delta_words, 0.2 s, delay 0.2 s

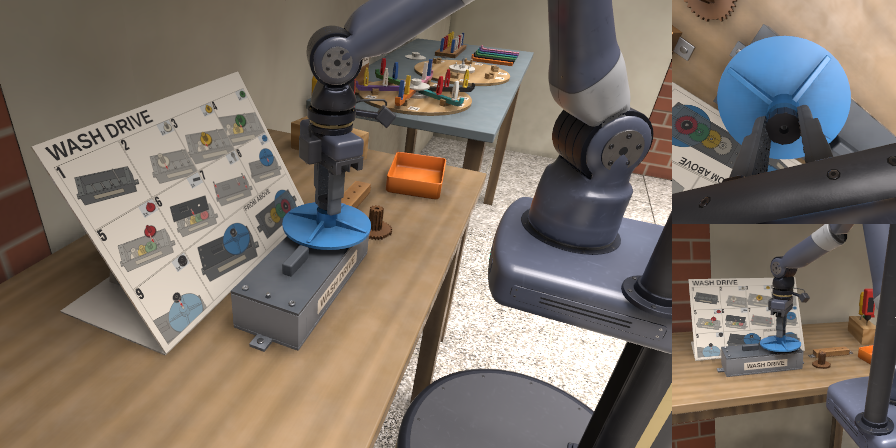R 3 369 689, 0 100 0, 52 0 -85, 29. Base. Camera 493, 2 51 86, 100 -4 0

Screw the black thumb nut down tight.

R right 0 tipaway 0 open 15 B500500500
